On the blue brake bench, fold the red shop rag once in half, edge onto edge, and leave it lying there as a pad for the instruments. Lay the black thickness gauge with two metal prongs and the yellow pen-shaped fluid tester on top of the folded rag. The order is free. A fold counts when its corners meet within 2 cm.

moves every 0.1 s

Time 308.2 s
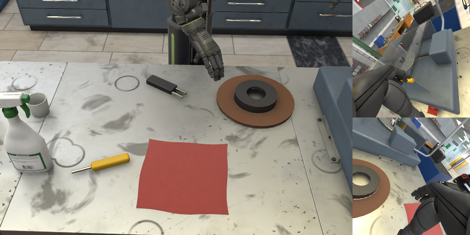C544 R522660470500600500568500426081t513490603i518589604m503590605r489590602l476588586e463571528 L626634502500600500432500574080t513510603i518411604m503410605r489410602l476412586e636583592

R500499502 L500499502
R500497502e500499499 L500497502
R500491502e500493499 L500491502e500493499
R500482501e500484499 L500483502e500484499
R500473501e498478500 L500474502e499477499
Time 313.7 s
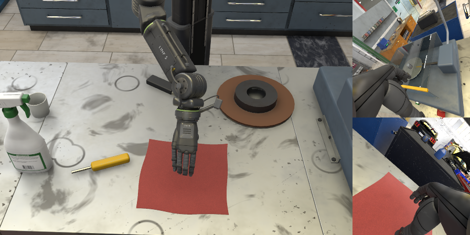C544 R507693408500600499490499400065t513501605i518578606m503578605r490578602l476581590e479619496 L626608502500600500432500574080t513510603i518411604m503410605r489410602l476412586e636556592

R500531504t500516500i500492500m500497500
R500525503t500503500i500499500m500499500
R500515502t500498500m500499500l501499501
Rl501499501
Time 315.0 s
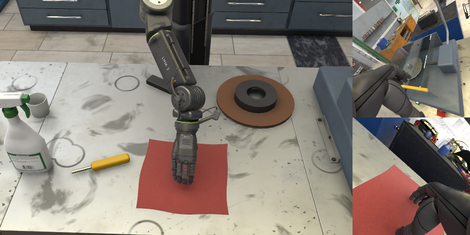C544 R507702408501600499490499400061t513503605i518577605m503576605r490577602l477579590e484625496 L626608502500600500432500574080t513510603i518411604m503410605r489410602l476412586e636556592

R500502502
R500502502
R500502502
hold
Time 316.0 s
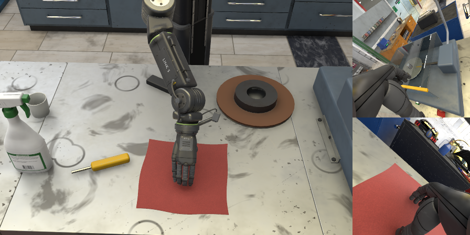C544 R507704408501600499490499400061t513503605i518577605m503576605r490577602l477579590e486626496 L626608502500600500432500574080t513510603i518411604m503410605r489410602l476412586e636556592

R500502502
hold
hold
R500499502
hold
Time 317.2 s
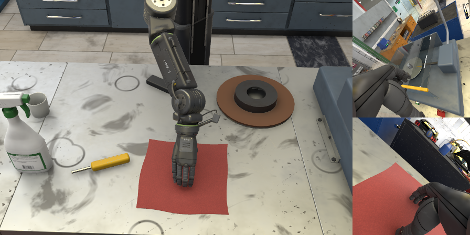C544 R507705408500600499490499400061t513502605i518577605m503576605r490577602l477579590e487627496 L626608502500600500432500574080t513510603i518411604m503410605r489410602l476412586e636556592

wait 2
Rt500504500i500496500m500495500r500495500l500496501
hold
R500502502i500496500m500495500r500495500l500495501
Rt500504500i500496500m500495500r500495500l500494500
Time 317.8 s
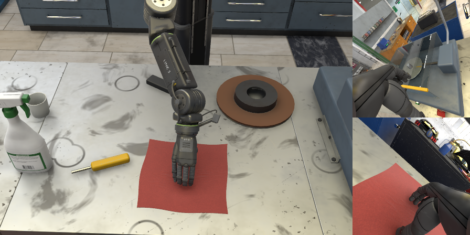C544 R507705408500600499490499400056t513504605i518573605m503572605r490573602l477574592e487627496 L626608502500600500432500574080t513510603i518411604m503410605r489410602l476412586e636556592

Rt500505500i500496500m500495500r500495500l500494500
R500501502i500495500m500495500r500495500l500495500
Rt500505500i500495500m500495500r500495500l500495500
R500502502t500505500i500495500m500495500r500495500l500495500
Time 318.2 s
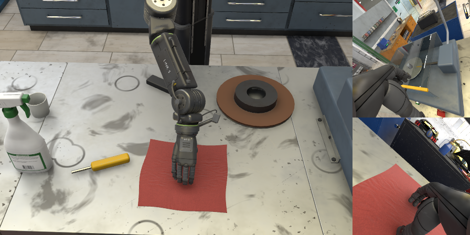C544 R507705408501600499490499400049t512506604i518568605m504567605r490566602l477567592e487627496 L626608502500600500432500574080t513510603i518411604m503410605r489410602l476412586e636556592

Rt500505500i500495500m500495500r500495500l500495500
Rt500505500i500495500m500495500r500495500l500495500
Rt500506500i500495500m500496500r500495500l500495500
Ri500495500m500496500r500495500l500495500
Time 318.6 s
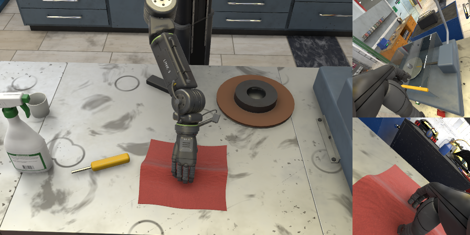C544 R507705408501600499490499400041t512509604i517563605m504562605r490560602l477560592e487627496 L626608502500600500432500574080t513510603i518411604m503410605r489410602l476412586e636556592

Rt501506500i500495500m500496500r500495500l500495500
Rt501506500i500495500m500496500r500495500l500495500
Rt501506500i500495500m500496500r500495500l500495500
R500501502t500506500i500494500m500496500r500495500l500495500
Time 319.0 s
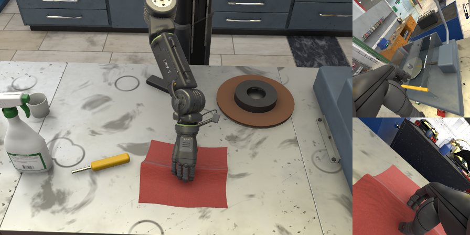C544 R507704408501600499490499400031t512513604i517558605m504557605r490554602l477554592e487627496 L626608502500600500432500574080t513510603i518411604m503410605r489410602l476412586e636556592

Rt500506500i500494500m500496500r500495500l500495500
R500502502t500506500i500494500m500496500r500495500l500495500
Rt500506500i500494500m500496500r500495500l500495500
Rt500506500i500494500m500495500r500495500l500495500
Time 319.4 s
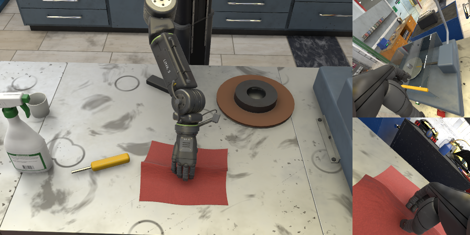C544 R507704408501600499490499400022t512518605i517552606m504553605r490549602l476549592e487627496 L626608502500600500432500574080t513510603i518411604m503410605r489410602l476412586e636556592

Rt500506500i500494500m500495500r500494500l501495500
Rt500507500i500494500m500495500r500494500l501495500
Rt500507500i500494499m500495500r500494500l501495500
Rt500507500i500494499m500495500r500495499
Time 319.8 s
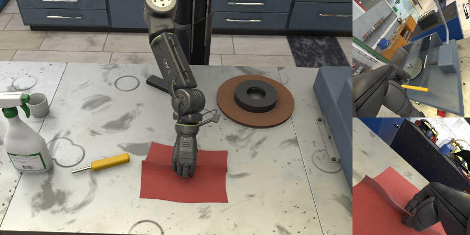C544 R507704409501600499490499400007t512525605i517544606m504546605r490541603l477542592e487627496 L626608502500600500432500574080t513510603i518411604m503410605r489410602l476412586e636556592

R500501502t500507500i500495499m500495500l500498500
Rt501507500i500496499m500495500
R500502501t501502500m500495500r500499500
Rt501512497i499495498m500498499
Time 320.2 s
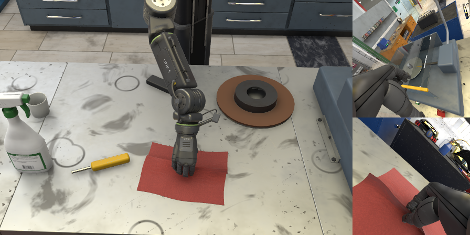C544 R507704409501600499490499400001t512527606i518541605m503541606r489539602l477540592e487627496 L626608502500600500432500574080t513510603i518411604m503410605r489410602l476412586e636556592

Rt503527489i498487494m500494496
R500502502t505539480i497481490m501491494
Rt506540477i497478488m501489494
Rt506540477
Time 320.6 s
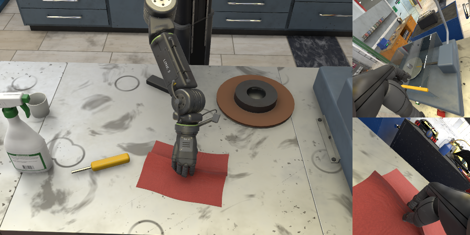C544 R507704408501600499490499400000t512530605i518541605m502541605r489539603l477540592e487627496 L626608502500600500432500574080t513510603i518411604m503410605r489410602l476412586e636556592

hold
hold
Rm500488493
hold
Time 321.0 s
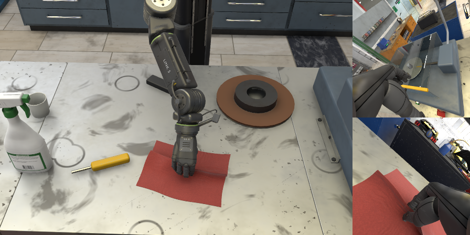C544 R507704408501600499490499400000t513530605i518541605m504541606r489539603l477540592e487627496 L626608502500600500432500574080t513510603i518411604m503410605r489410602l476412586e636556592

hold
hold
hold
R502486502498495501500
R503472502496490502500
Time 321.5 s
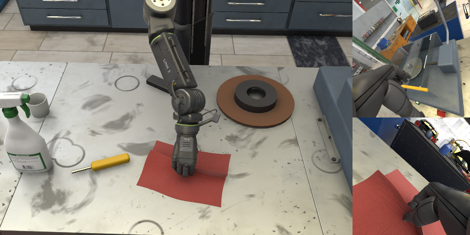C544 R507704408500600499491499400000t512530605i518541605m503541606r489539603l477540592e486626496 L626608502500600500432500574080t513510603i518411604m503410605r489410602l476412586e636556592

R504459501495486502500
R504456502495486501500
R503466503496489501500t506540476
hold
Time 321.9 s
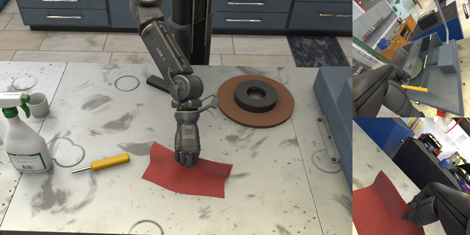C544 R508691408499600493506493400000t512530605i518541605m503541606r489539602l477540592e477619497 L626608502500600500432500574080t513510603i518411604m503410605r489410602l476412586e636556592

hold
hold
hold
hold
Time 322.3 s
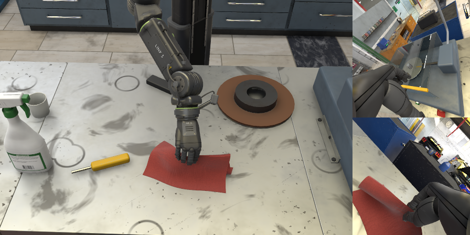C544 R509690408499600493508493401000t512530605i518541605m503541606r489538602l477540592e476618497 L626608502500600500432500574080t513510603i518411604m503410605r489410602l476412586e636556592

hold
hold
hold
hold
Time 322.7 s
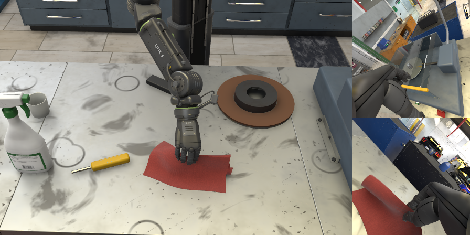C544 R509690408499600493508493401000t512530605i518541605m503541606r489538602l477540592e476618497 L626608502500600500432500574080t513510603i518411604m503410605r489410602l476412586e636556592

hold
R504496501503496505500
R508493500506491510500
R512491499509488514500
R513490499509486516500
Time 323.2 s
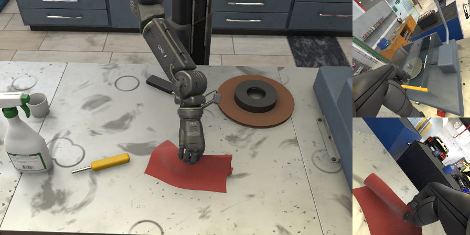C544 R510689408491600498516499401000t512530605i518541605m503541606r489538602l477540592e479618495 L626608502500600500432500574080t513510603i518411604m503410605r489410602l476412586e636556592

R513490499510486516500
R512491499509487515500
R508493500507491511500
hold
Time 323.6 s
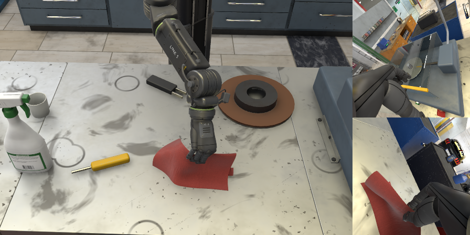C544 R513686407476597505528512405000t512530605i518541605m503542606r489538602l477540592e488618492 L626608502500600500432500574080t513510603i518411604m503410605r489410602l476412586e636556592

hold
R500498502500499501500
hold
hold
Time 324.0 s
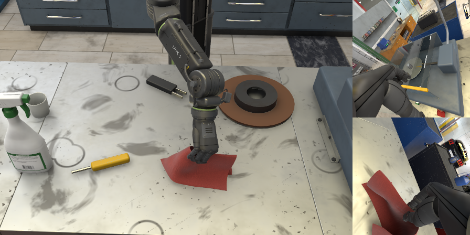C544 R514686407472596506530515406000t512530605i518541605m503542606r489538602l477540592e489618492 L626608502500600500432500574080t513510603i518411604m503410605r489410602l476412586e636556592

hold
hold
hold
hold
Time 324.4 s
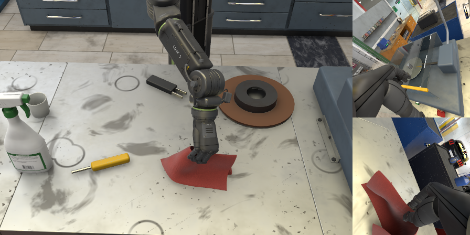C544 R514686407472596506531515406000t512530605i518541605m503542606r489538602l477540592e489618492 L626608502500600500432500574080t513510603i518411604m503410605r489410602l476412586e636556592

hold
R501499509500505494500
R503500515501510489500
R503501520501513485500
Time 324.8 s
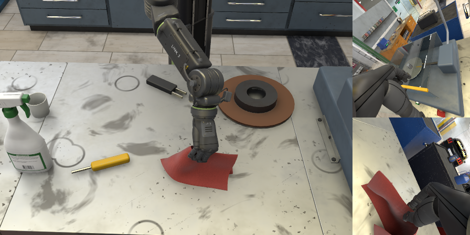C544 R514686408475596507529514405000t512530605i518541605m503542606r489538602l477540592e486618493 L626608502500600500432500574080t513510603i518411604m503410605r489410602l476412586e636556592

R502501521502514484500
R501500521503513483500
R499500521504511483500
R496498522507507482500
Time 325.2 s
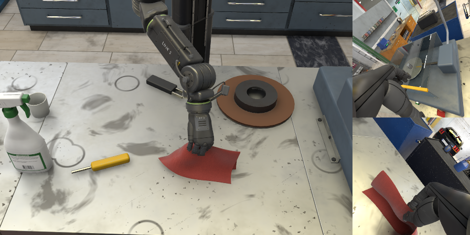C544 R516687415496599512515512402000t512530605i518541605m503542606r489538602l477540592e478617495 L626608502500600500432500574080t513510603i518411604m503410605r489410602l476412586e636556592

R493496522509502481500
R490494521510498480500
R490493520509496481500
R492494514506497486500
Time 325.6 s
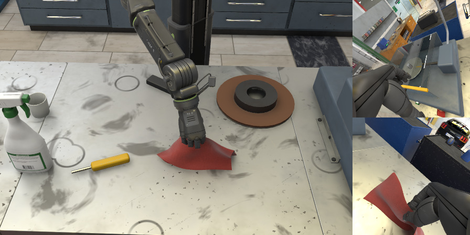C544 R514686422517596522518519403000t512530605i518541605m503542606r489538602l477540592e470614499 L626608502500600500432500574080t513510603i518411604m503410605r489410602l476412586e636556592

hold
hold
R500498502501500499500
hold
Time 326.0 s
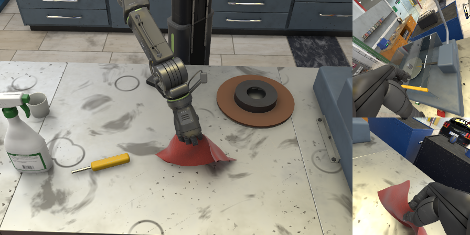C544 R513685424523594525521520404000t512530605i518541605m503542606r489538602l477540592e468613500 L626608502500600500432500574080t513510603i518411604m503410605r489410602l476412586e636556592

hold
hold
hold
R500499502
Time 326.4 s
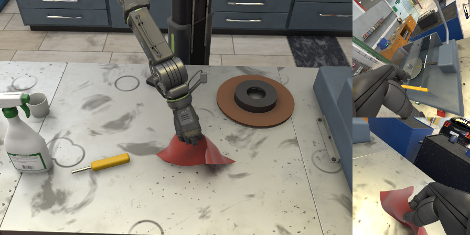C544 R513685424524594525521521404000t512530605i518541605m503542606r489538602l477540592e468614500 L626608502500600500432500574080t513510603i518411604m503410605r489410602l476412586e636556592

hold
hold
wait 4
R492495501494505502500
R485491501488509504500
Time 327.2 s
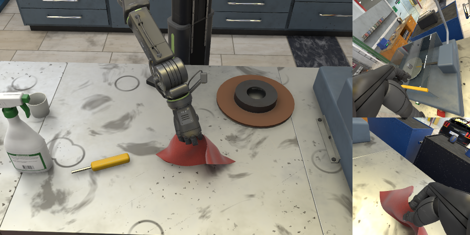C544 R512685423523594524520520404000t512530605i518541605m503542606r489538602l477540592e468613500 L626608502500600500432500574080t513510603i518411604m503410605r489410602l476412586e636556592

R480488501484512506500
R479486502482513506500
R479486502482514506500
R479486502482514506500
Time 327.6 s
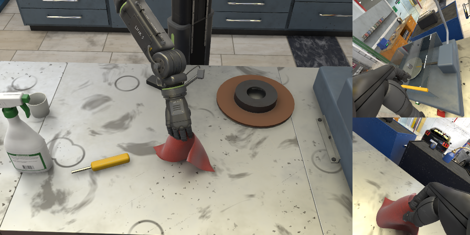C544 R505681423518598503504502400000t512530605i518541605m503542606r489538602l477540592e461606504 L626608502500600500432500574080t513510603i518411604m503410605r489410602l476412586e636556592

R479487501482514506500
R479487501482514506500
R480487500481514506500
R481487499481513506500
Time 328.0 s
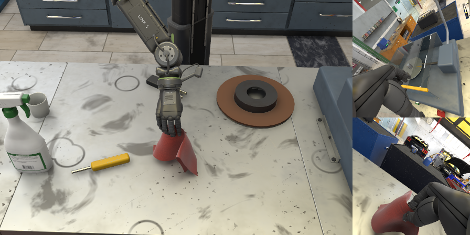C544 R498678422509598481489482402000t512530605i518541605m503541606r489538602l477540592e457601506 L626608502500600500432500574080t513510603i518411604m503410605r489410602l476412586e636556592

R487488496481509506500
R495490491483504506500
R508495483485496507500
R519498476488488508500
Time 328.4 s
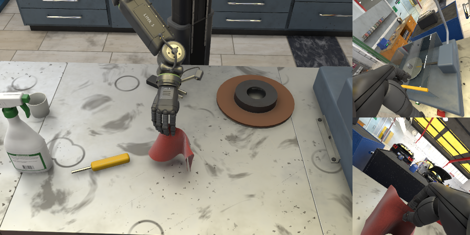C544 R495675418501593462485463408000t512530605i518541605m503541605r489538602l477540592e457602506 L626608502500600500432500574080t513510603i518411604m503410605r489410602l476412586e636556592

R527500471489483508500
R530501471490481509500
R531503480491481510500e519522490
R529505492492483513500
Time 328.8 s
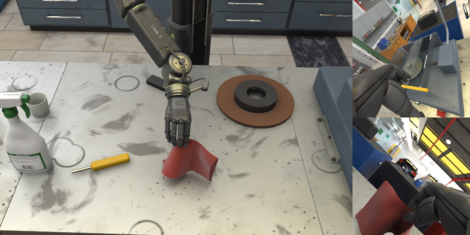C544 R504675409500588452507453412000t512530605i518541605m503541605r489538602l477540592e462610503 L626608502500600500432500574080t513510603i518411604m503410605r489410602l476412586e636556592

R529507506493484516500
R527508515493486518500
R527510521493486518500
R526510523493487519500
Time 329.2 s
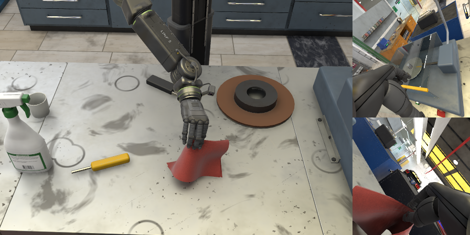C544 R513678411492583445531450419000t512529605i518540605m503541605r489538602l477540592e465613502 L626608502500600500432500574080t513510603i518411604m503410605r489410602l476412586e636556592

R526511524494487519500
R525511523495488518500
R518507517496491513500
hold
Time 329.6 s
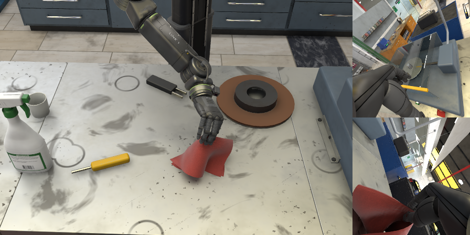C544 R520681417484577439551453428000t512529605i518540605m503541605r489538602l477540592e467616501 L626608502500600500432500574080t513510603i518411604m503410605r489410602l476412586e636556592

hold
hold
hold
hold
hold
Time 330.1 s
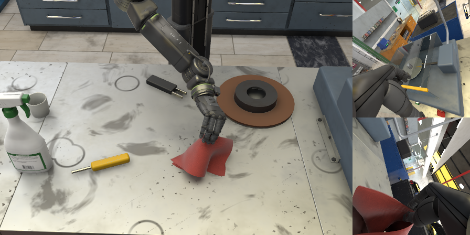C544 R521682418483577438553454429000t512529605i518540605m503541605r489538602l477540592e467616501 L626608502500600500432500574080t513510603i518411604m503410605r489410602l476412586e636556592

hold
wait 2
R504508514504505497500
R508516526509510494500
R512523536512514491500
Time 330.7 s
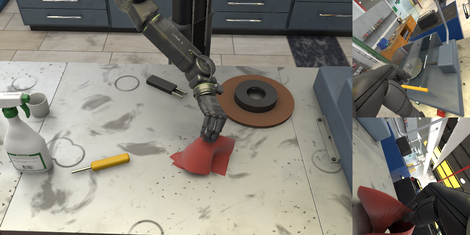C544 R523685423483580443547456423000t512529605i518540605m503541605r489538602l477540592e467617501 L626608502500600500432500574080t513510603i518411604m503410605r489410602l476412586e636556592

R513524540513515490500
R514525541513516489500
R512525541514516489500
R506523538513515492500
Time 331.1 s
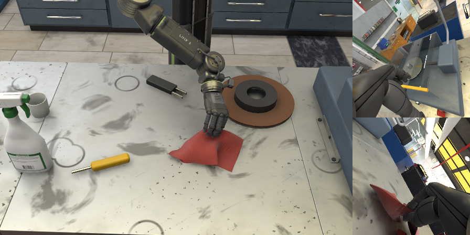C544 R527693434484589457530462412000t512530605i518540605m503541605r489538602l477540592e469621502 L626608502500600500432500574080t513510603i518411604m503410605r489410602l476412586e636556592

R499520534512514495500e504505500
R486513527510512501500
R479507518508509505500
R487504507504505504500
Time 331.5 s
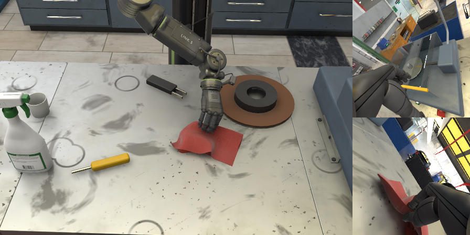C544 R524698444481594470516473405000t512530605i518540605m503541605r489539602l477540592e469621502 L626608502500600500432500574080t513510603i518411604m503410605r489410602l476412586e636556592

R504503497501502500500
R522504489499499495500
R533504485498498492500
R538504484497497491500
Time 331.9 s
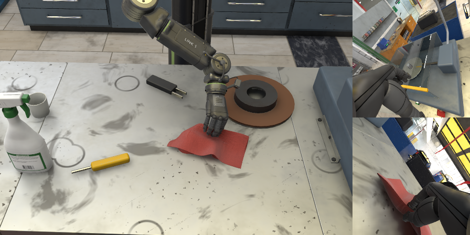C544 R530700441485594471514473405000t512530605i518540605m503541606r489538602l477540592e472624501 L626608502500600500432500574080t513510603i518411604m503410605r489410602l476412586e636556592

R539504484496497490500
R539504484496497490500
R537503485496498490500
R526502489
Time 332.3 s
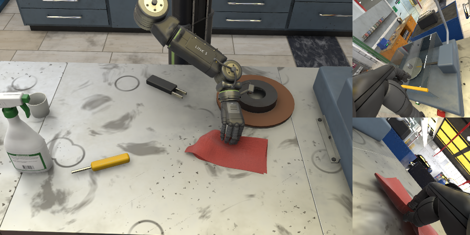C544 R541702435494594467514468406000t512530605i518540605m503541605r489538602l477540592e480631501 L626608502500600500432500574080t513510603i518411604m503410605r489410602l476412586e636556592

R515500495498499496500
hold
hold
hold
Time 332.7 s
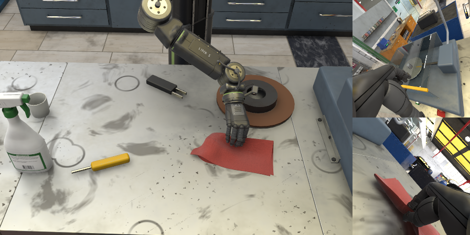C544 R545702434498594465514466407000t512530605i518540605m503541605r489538602l477540592e482632500 L626608502500600500432500574080t513510603i518411604m503410605r489410602l476412586e636556592

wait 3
R499499501
hold
R499499501
hold
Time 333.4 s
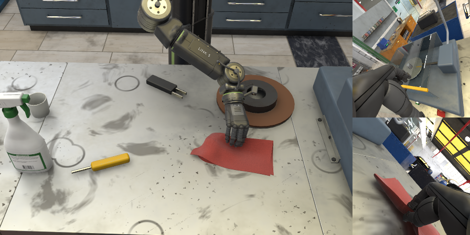C544 R545702433498594465514466407000t512530605i518540605m503541605r489538602l477540592e482632500 L626608502500600500432500574080t513510603i518411604m503410605r489410602l476412586e636556592

R500499501
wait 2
R485496499507502498500e492487496
R469492496514504496500
R456489494519505495500
